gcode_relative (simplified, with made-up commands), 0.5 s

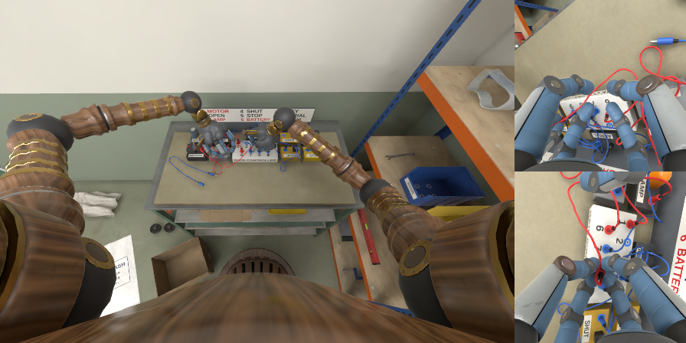R 677 5 181, 25 37 -90, 82 -57 -1, 7, tips 0 -13 180, 13 0 180, 1 14 181, -13 0 181. L 636 152 180, -19 -37 -91, -39 88 -28, 34, tips 0 27 179, 27 0 179, 0 -27 179, -26 0 179. Base. Head 0 60. Camera 105 0 920, 50 0 -87, 0 -100 0

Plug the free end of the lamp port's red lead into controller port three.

T1 G91 G1 X79.1 Y7.0 Z-6.4 A-17.3 B7.9 C-8.5 S0.0
T2 G91 G1 X-16.1 Y60.3 Z-54.4 A17.6 B-8.7 C2.2 S34.6
